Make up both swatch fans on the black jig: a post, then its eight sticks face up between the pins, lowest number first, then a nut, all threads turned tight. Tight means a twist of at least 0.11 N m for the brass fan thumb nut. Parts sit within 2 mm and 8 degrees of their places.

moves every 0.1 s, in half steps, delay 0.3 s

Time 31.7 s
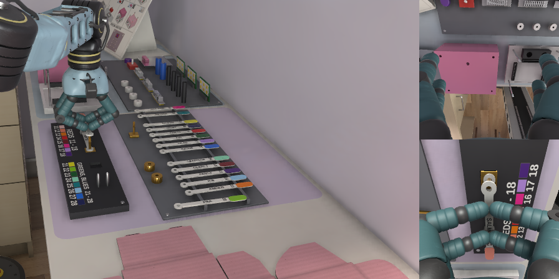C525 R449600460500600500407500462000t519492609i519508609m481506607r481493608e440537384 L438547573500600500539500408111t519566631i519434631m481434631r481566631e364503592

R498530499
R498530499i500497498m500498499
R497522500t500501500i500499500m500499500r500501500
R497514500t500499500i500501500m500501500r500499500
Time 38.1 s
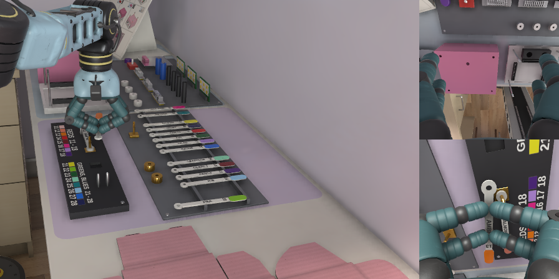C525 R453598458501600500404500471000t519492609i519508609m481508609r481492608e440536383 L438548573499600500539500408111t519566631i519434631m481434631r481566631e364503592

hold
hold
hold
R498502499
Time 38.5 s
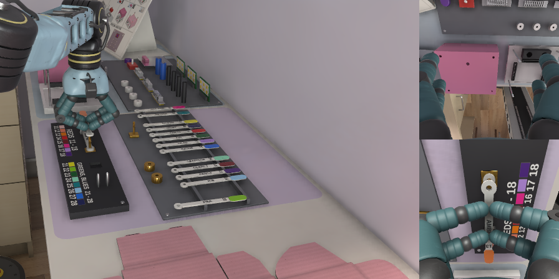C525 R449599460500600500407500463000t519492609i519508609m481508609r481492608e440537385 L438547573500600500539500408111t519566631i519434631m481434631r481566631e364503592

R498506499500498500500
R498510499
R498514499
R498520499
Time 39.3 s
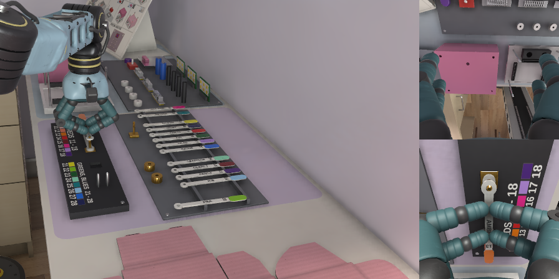C525 R449602460499600500408500461000t519492609i519508609m481508609r481492608e440538385 L438547573500600500539500408111t519566631i519434631m481434631r481566631e364503592

R498512499t500499500i500501500m500503501r500497501
Rt500496500i500503500m500505501r500495501
Rr500496501
Ri500503500
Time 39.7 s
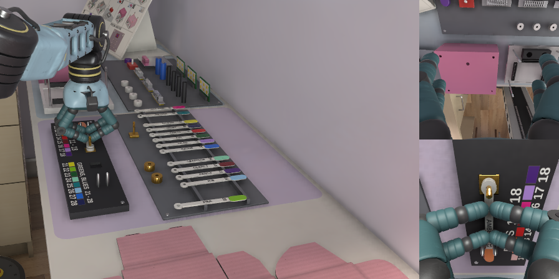C525 R449606460499600500408500461000t519492609i519508609m481507608r481493608e439539385 L438547573500600500539500408111t519566631i519434631m481434631r481566631e364503592

hold
Rm500502500r500499500
hold
R500496500498502499500m500501500
R510486503500514497500
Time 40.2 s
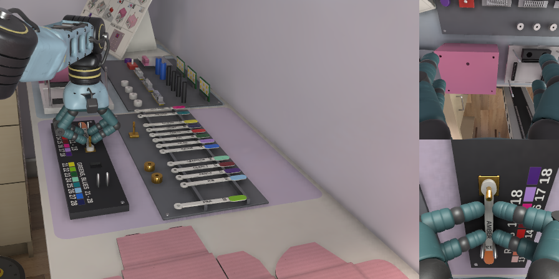C525 R449606460500600500408500462007t519488609i519512609m481512609r481488609e439540385 L438547573500600500539500408111t519566631i519434631m481434631r481566631e364503592

R527472511500532497500
R555458521501564498500e520490523
R580452530500592500500
R605460537500620500500
R622474545501638498500
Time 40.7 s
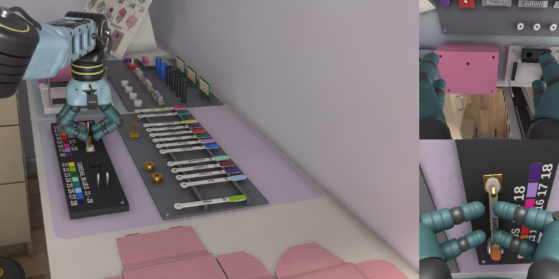C525 R454602462500600500402500481007t519488609i519512609m481512609r481488609e440539387 L437547572500600500539500408111t519566631i519434631m481434631r481566631e364503592

R628488548501648498500
R626498546501648498500
R613512541501632498500
R594526533501612498500
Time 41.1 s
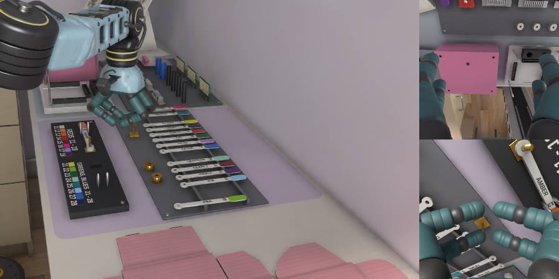C525 R471598468500600499409500542007t519488609i519512609m481512609r481488609e445540396 L438547573500600500539500408111t519566631i519434631m481434631r481566631e364503592

R567534522501578496500
R538536513501548496500
R518526506
hold
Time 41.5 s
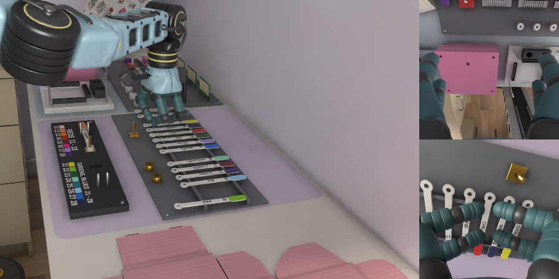C525 R487601474499600499453500588007t519488609i519512609m481512609r481488609e448542409 L438548573500600500539500408111t519566631i519434631m481434631r481566631e364503592

R501506498
hold
hold
hold
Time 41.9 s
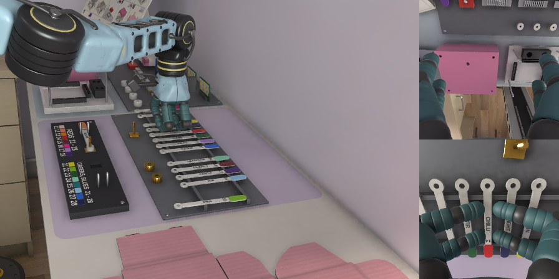C525 R489605475500600500462500593007t519488609i519512609m481512609r481488609e447544411 L437547573500600500539500408111t519566631i519434631m481434631r481566631e364503592

R498506499500500500500
R500512497
R500514497
R500514497t500505500i500495500m500495500r500505500
hold
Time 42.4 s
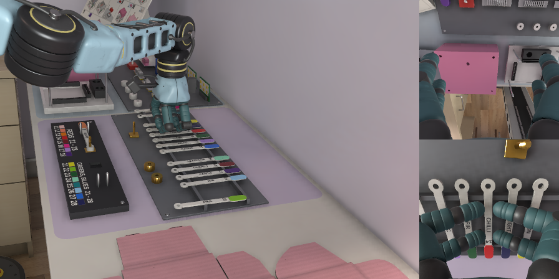C525 R489606475500600500462500593007t519488609i519512609m481512609r481488609e447544411 L438547573500600500539500408111t519566631i519434631m481434631r481566631e364503592

Rt500505500
Rt500500501i500500501m500499500r500500501
Rt500501499i500498499m500499499r500501499
Rt500502498i500496497m500496497r500504497
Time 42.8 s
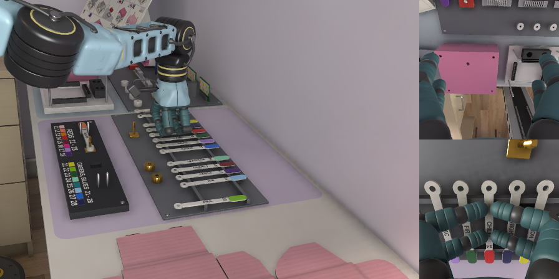C525 R489607475500600500462500593000t519492609i519508609m481508609r481492609e447544411 L437547573500600500539500408111t519566631i519434631m481434631r481566631e364503592

R496502499
R488490496500490500500
R475476490500474500500e502488478
R454458481500448500500e501478457
R429448474500422500500
R405454466499398502500
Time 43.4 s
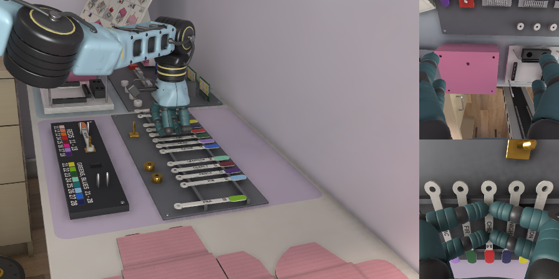C525 R488606475500600500458500591000t519492608i519508608m481508608r481492608e447544410 L438548573499600500539500408111t519566631i519434631m481434631r481566631e364503592

R387468459499378502500
R378484455499366502500
R374492454499362502500
R379498456498368503500
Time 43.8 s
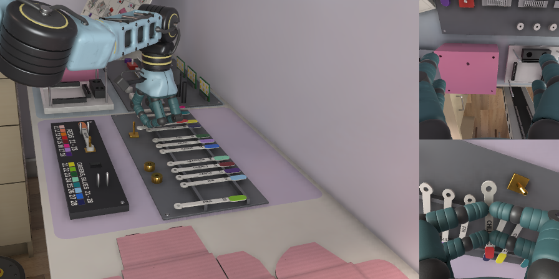C525 R476599470501600500421501561000t519492608i519508608m481507607r481494607e446540399 L437547573500600500539500408111t519566631i519434631m481434631r481566631e364503592

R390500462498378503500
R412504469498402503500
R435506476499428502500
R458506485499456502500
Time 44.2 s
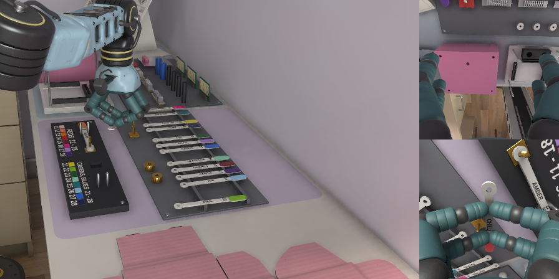C525 R459598464501600500400501503000t519492608i519508608m481507607r481494607e442538388 L438547573500600500539500408111t519566631i519434631m481434631r481566631e364503592

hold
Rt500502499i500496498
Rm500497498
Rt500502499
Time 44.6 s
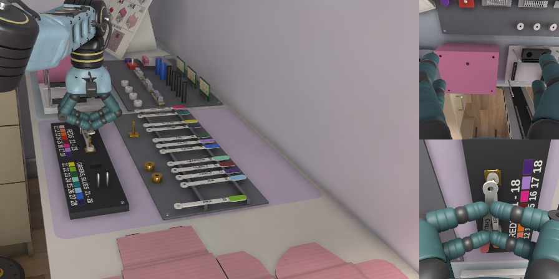C525 R450599460501600500406501465000t519493608i519507607m481507607r481494607e440537385 L438547573500600500539500408111t519566631i519434631m481434631r481566631e364503592

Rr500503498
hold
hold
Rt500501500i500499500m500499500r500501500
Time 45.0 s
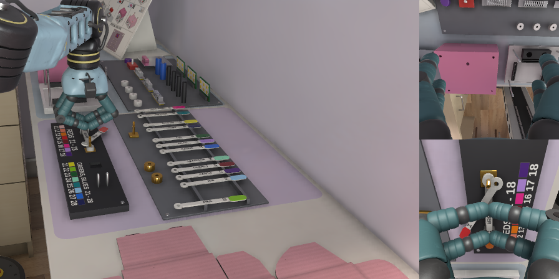C525 R449599460500600500407500463000t519493608i519506607m481506607r481494607e440537385 L438548573500600500539500408111t519566631i519434631m481434631r481566631e364503592

R500498500500502503500i500500501
R502498501499512507500t500499501i500502501m500501501r500499501
R506500502499526514500t500496501i500504501m500504501r500496501
R510500503495544522500t500495501i500505501m500505501r500495501
R515504504491560531500i500504500
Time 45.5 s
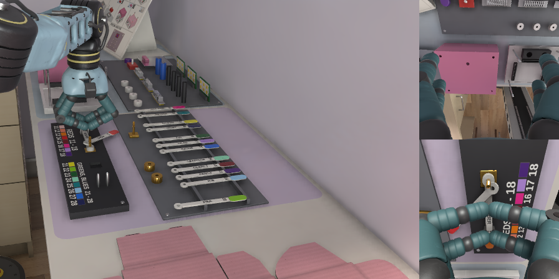C525 R449599460500600500407500463000t519493608i519507609m481507608r481493608e440537385 L438547573500600500539500408111t519566631i519434631m481434631r481566631e364503592

R518506506484572536500t500498500r500497500
R519510508480578538500e519512540
R518516509480572535500
R515520507481562531500
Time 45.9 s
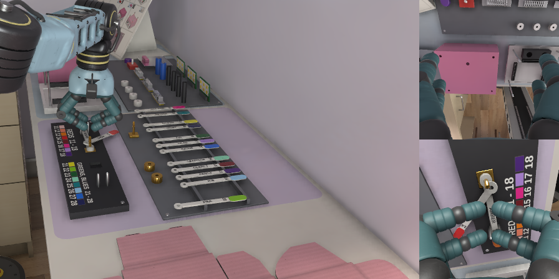C525 R451599461487599498402487486007t519489609i519511609m481511609r481489609e441539388 L438547573500600500539500408111t519566631i519434631m481434631r481566631e364503592

R510522503484546523500
R506520502488530516500
R502516501
R500510500496508502500
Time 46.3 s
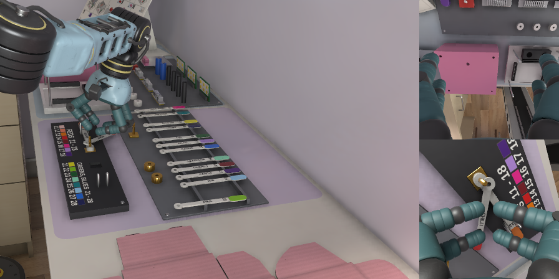C525 R453602462467594496408469526008t519488609i519512609m481512609r481488609e444541394 L438548573500600500539500408111t519566631i519434631m481434631r481566631e364503592

hold
hold
hold
R496506499
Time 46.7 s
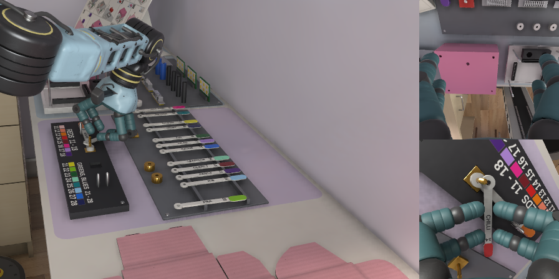C525 R454604462462592495413466536008t519488609i519512609m481512609r481488609e444542396 L438547573500600500539500408111t519566631i519434631m481434631r481566631e364503592

R496510499
R493514499
R494512498t500505500i500495500m500495500r500505500
hold
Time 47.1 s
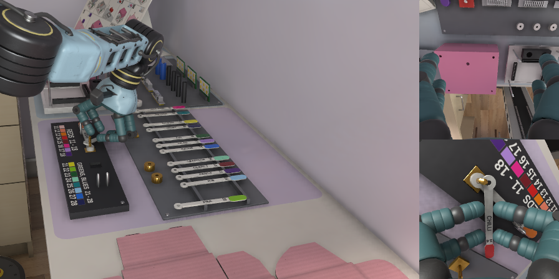C525 R454605462462592495413467537008t519488609i519512609m481512609r481488609e444543396 L438547573500600500539500408111t519566631i519434631m481434631r481566631e364503592

Rt500505500i500495500m500495500r500505500
Rt500500499i500499500m500499500r500501500
Rt500501498i500498498m500498498r500502498
Rt500502498i500496497m500497497r500502498
